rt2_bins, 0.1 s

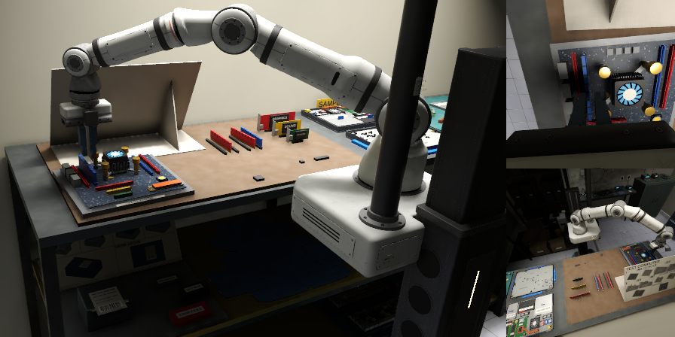R 520 569 952, 0 0 -100, 6 -100 0, 12. Base. Camera -696 832 1430, 78 -48 -39, -50 -86 6

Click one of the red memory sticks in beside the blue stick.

0 131 114 129 128 128 128 228 128 128 128
